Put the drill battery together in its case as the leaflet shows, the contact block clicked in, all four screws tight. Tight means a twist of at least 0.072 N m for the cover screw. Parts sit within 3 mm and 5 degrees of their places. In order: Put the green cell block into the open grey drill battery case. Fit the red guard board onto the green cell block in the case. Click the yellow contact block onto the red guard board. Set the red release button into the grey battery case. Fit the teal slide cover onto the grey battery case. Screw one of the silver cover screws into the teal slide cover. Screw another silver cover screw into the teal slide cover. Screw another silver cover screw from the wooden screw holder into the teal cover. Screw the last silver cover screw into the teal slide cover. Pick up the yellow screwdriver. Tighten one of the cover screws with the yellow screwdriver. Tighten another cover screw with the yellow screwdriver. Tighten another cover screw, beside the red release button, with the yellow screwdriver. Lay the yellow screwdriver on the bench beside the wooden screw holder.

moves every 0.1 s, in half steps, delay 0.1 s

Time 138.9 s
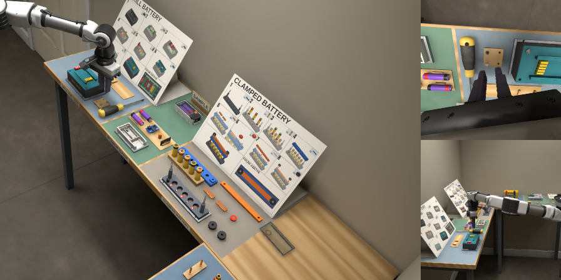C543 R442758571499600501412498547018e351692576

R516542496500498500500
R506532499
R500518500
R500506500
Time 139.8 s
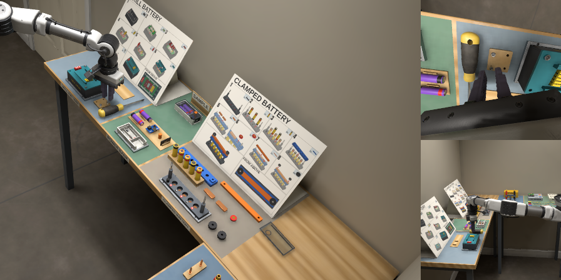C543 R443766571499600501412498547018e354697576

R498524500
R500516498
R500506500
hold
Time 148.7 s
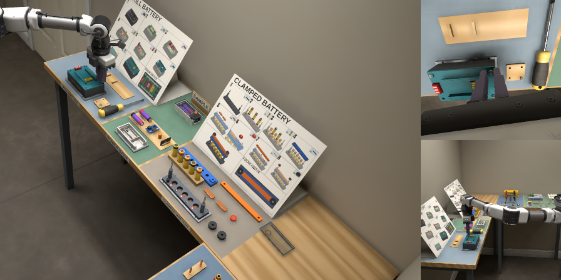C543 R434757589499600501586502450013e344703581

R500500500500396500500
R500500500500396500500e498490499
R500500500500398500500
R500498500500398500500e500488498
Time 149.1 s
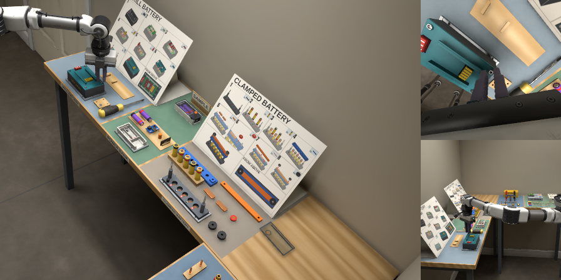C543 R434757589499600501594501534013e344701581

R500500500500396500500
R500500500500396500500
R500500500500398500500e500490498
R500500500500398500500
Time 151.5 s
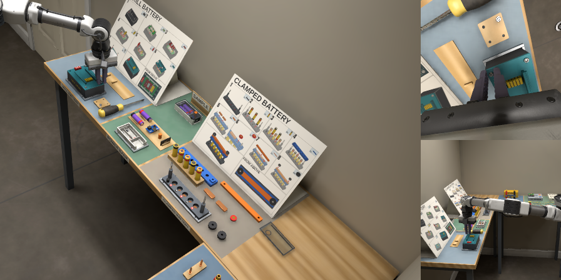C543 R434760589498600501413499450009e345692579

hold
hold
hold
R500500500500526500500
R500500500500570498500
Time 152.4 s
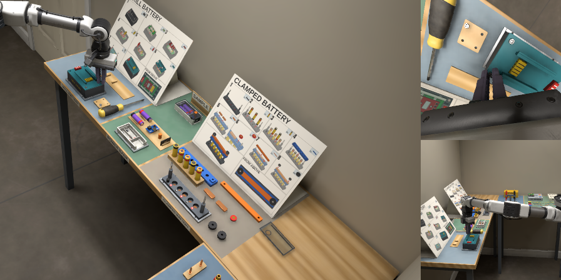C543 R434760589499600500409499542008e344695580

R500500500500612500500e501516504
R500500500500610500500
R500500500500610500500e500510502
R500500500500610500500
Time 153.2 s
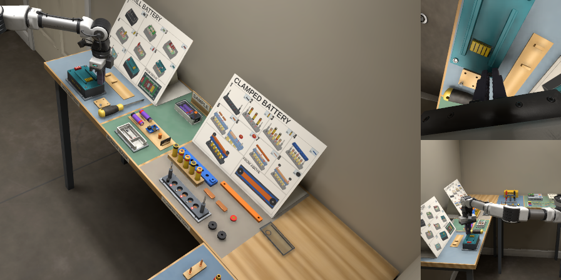C543 R434760589498600501550500587008e344701581

R500500500500612500500e502508501
R500500500500612500500
R500500500500612500500e498504500
R500500500500610500500
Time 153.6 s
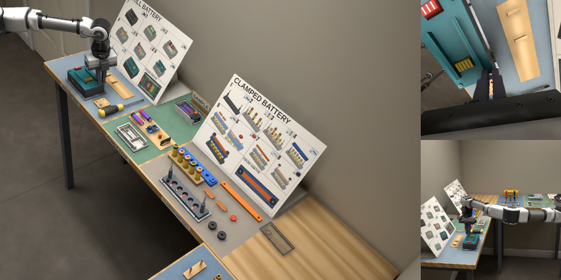C543 R434760589499600501598501521008e344702581

R500500500500610500500e504506501
R500500500500612500500
R500500500500612500500e500504500
R500500500500610500500
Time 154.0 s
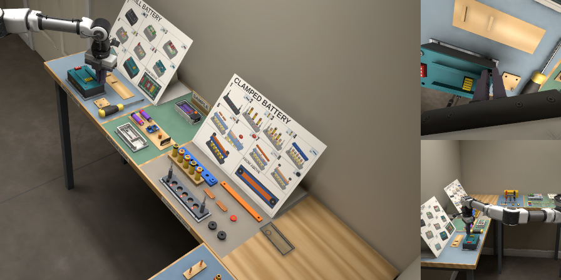C543 R434760589499600501587502451008e344704581

R500500500500610500500e504506501
R500500500500612500500
R500500500500588500500e500502500
R500500500500542500500
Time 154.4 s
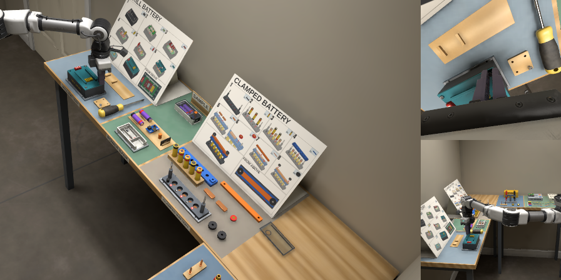C543 R434760589499600501529501404008e344705582

hold
hold
R500500500500500500510
R500500500500500500505
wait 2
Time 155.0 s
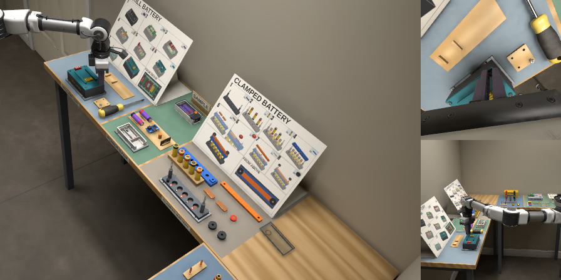C543 R434760589499600501525501403013e344705582

R500498500500498500500
R500490500500484500500
R500482500500464500500
R500486500500434500500e500486498
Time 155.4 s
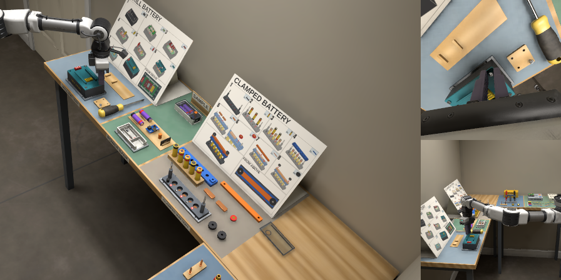C543 R434759589499600501533501406013e344704581

R500496500500410500500e504490499
R500500500500398500500
R500500500500396500500e498492499
R500500500500396500500
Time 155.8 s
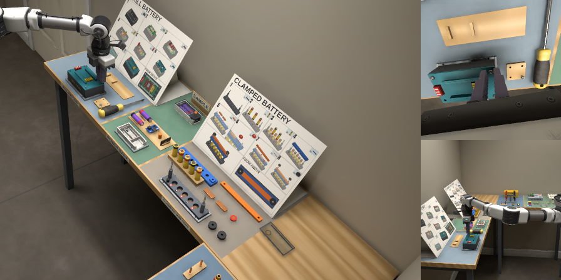C543 R434758588499600501589501455013e344703581

R500500500500396500500
R500500500500396500500e504492499
R500500500500396500500
R500500500500396500500e500488498
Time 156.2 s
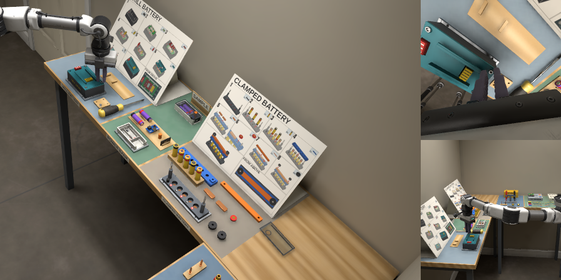C543 R434757589499600501598501521013e344701581

R500502500500396500500
R500500500500396500500e500490498
R500500500500396500500
R500498500500394500500e501488498
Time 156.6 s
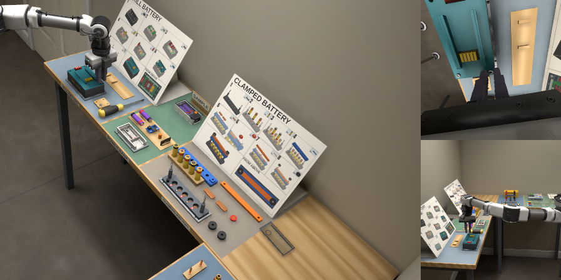C543 R434757589499600501546500589013e344699581

R500500500500394500500
R500500500500396500500e501488498
R500500500500396500500
R500498500500396500500e499484496
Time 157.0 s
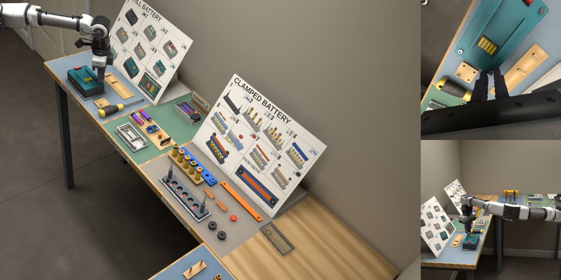C543 R434757589499600501470499595013e344697580

R500500500500396500500
R500500500500396500500e499486496
R500500500500396500500
R500500500500396500500e501486496
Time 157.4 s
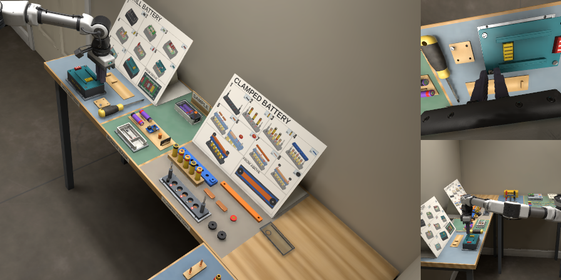C543 R434757589499600501417498555013e345694579

R500500500500396500500
R500500500500396500500e501486496
R500502500500400500500
R500510500500422500500
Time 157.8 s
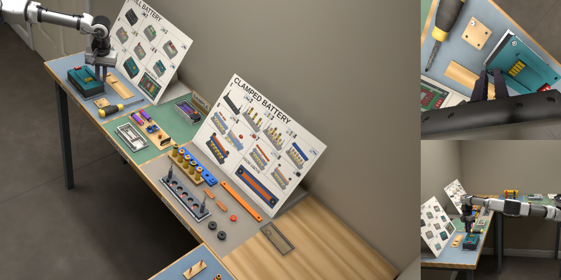C543 R434758589498600501404499472013e345691578

R500518500500450500500e498498499
R500514500500476500500
R500504500500492498500
hold
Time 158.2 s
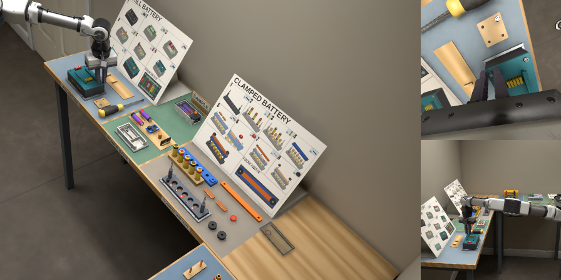C543 R434760589498600501413499451013e345691578

R500500500500500500487
hold
R500500500
hold
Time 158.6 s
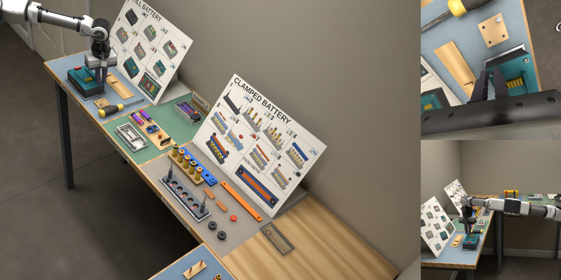C543 R434760589499600501413499450013e345691578

hold
hold
R500500500500508500500
R500500500500546500500
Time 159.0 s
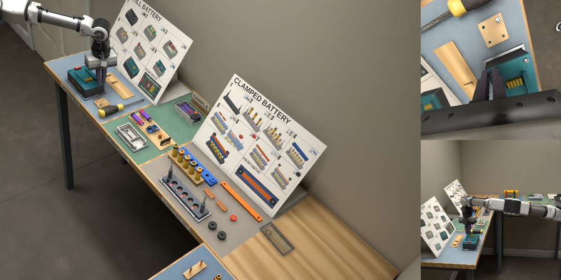C543 R434760589499600501413499451008e345691579

R500500500500588500500e499512504
R500500502500606500500
R500500502500610500500e503514503
R500500502500612500500
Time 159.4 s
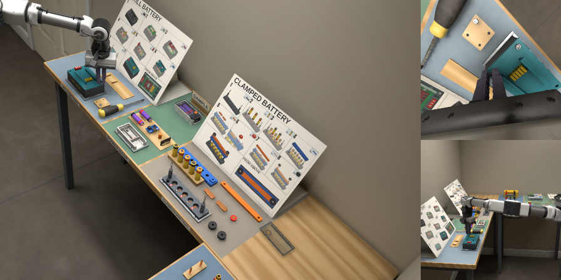C543 R434760589498600501403498523008e345695579

R500500500500612500500e499510502
R500500500500610500500
R500500500500610500500e499510502
R500500502500612500500
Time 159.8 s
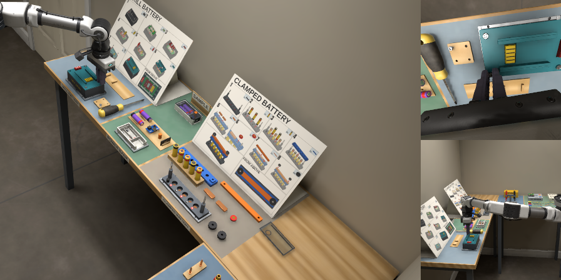C543 R434760589499600501451499587008e344697580

R502500500500612500500e500512502
R502500500500610500500
R502500500500610500500e500510502
R500500500500612500500
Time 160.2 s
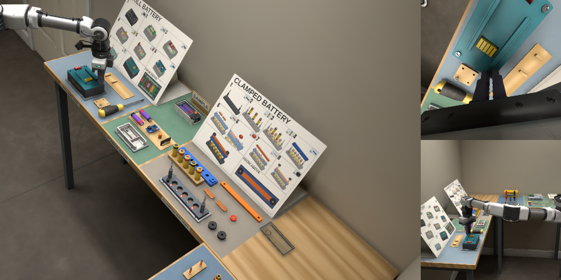C543 R434760589498600501521500598008e344700581

R500500500500612500500e502508501
R500500500500612500500
R502500500500610500500e500506500
R502502500500610500500
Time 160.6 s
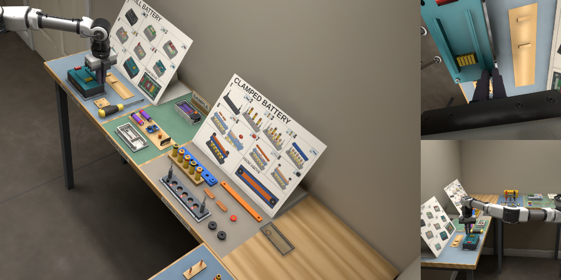C543 R434760589499600501591501541008e344702581

R500502500500612500500e498504500
R500502500500612500500
R500502500500612500500e502508501
R500502500500610500500
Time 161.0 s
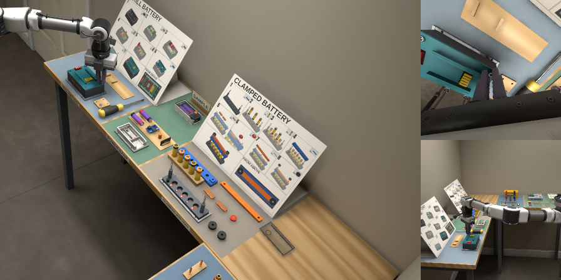C543 R434760589499600501595502470008e344704581

R500502500500610500500e498504500
R500502500500612500500
R500502500500604500500e498504500
R500502500500564500500
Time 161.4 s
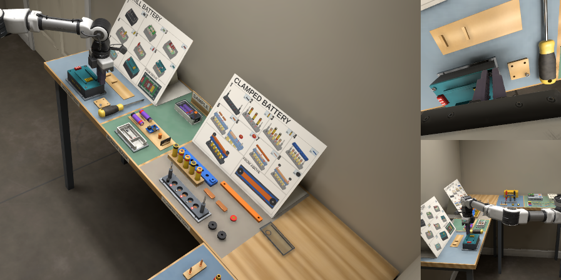C543 R435760589499600501534501406008e344705581

R500502500500524500500
hold
hold
R500502500500498500510
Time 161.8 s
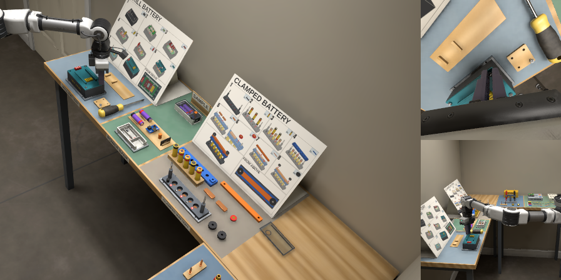C543 R435760589499600501524501403008e344705581

R500502500500498500505
hold
hold
hold
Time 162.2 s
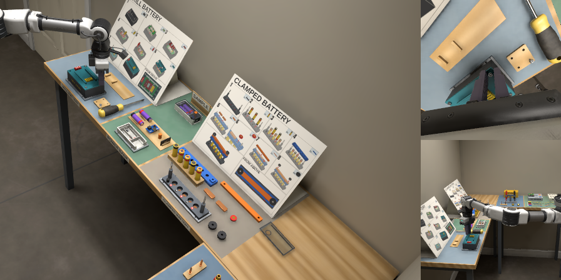C543 R435760588499600501525501403013e344705581

hold
R500500502500498500500
R500492502500484500500
R500482500500464500500
R500484498500434500500
R500494500500410500500e498488499
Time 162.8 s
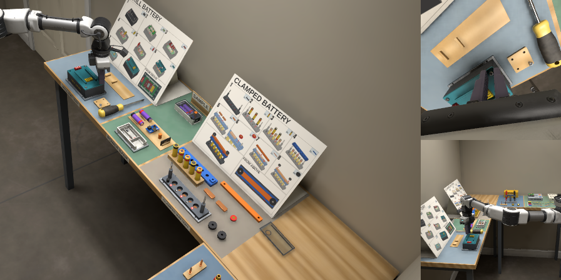C543 R435758589499600501543501410013e344704581

R500502500500398500500
R500500500500396500500e498488499
R500500500500396500500
R500498500500394500500
